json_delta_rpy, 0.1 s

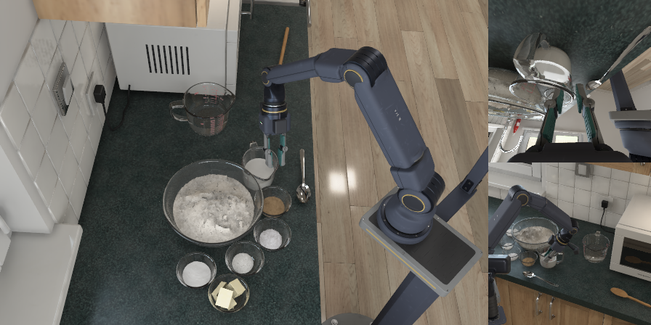R 451 109 79, -42 29 -86, -44 -89 -9, 22. Camera -53 741 1182, 41 -42 -81, -68 -74 4

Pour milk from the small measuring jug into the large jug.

{"arm": {"position": {"x": 0.1, "y": 0.0, "z": -0.4}}}
